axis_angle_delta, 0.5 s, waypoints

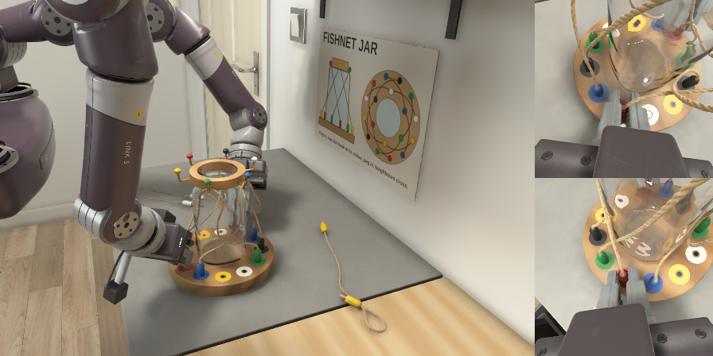R 328 -181 53, 45 50 -74, 78 -63 5, 12. L 457 -100 52, -32 -61 -72, -87 49 -2, 12. Base. Camera 235 -812 487, 34 84 -42, 93 -37 0

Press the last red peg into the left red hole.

right position: 0.0 0.0 -0.9; rotation: -0.60 0.78 -0.16 0.4; gripper: 0.0
left position: 0.0 0.0 -1.0; rotation: 0.87 -0.48 0.11 0.3; gripper: 0.0
base: 0.0 0.0 0.0
